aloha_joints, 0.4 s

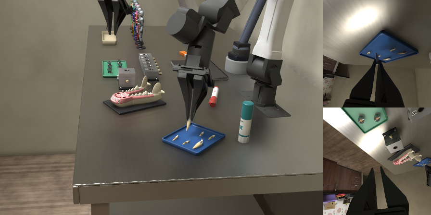R joints 35 33 59 58 73 -26, 452 9 151, 23 52 -82, -91 42 1, 15. L joints -21 -9 135 22 113 32, 331 450 48, 32 54 -78, -86 51 0, 7. Camera 616 1250 425, -24 -89 -39, -97 24 4
[-0.360, -0.162, 2.356, 0.388, 1.973, 0.559, 0.09, 0.605, 0.572, 1.025, 1.012, 1.274, -0.451, 0.20]

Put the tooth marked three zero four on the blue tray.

[-0.371, -0.154, 2.365, 0.372, 1.973, 0.554, 0.03, 0.605, 0.572, 1.025, 1.012, 1.274, -0.451, 0.19]
